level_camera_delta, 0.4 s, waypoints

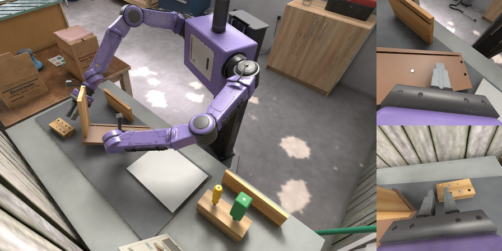R -520 761 737, -47 57 -68, -82 1 57, 24. L -233 801 677, 8 64 76, 99 1 -12, 0. Base. Camera 1624, 3 74 67, 100 -4 0

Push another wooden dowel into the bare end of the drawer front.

R494509493501500500500 L500506500499500499500 B500500500
